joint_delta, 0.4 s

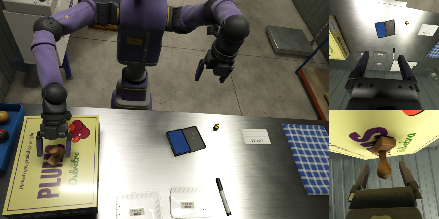R joints 110 41 -124 68 -98 32 -141, 573 -254 155, 73 0 -68, 0 100 1, 68. L joints 143 17 -139 40 141 -110 11, 411 194 369, 0 0 -100, 0 100 0, 68. Torso joints 410. Camera 876 -58 876, -55 17 -82, 5 98 18

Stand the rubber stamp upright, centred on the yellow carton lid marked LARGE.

R534526495551480521524501 L501501500502500500501500
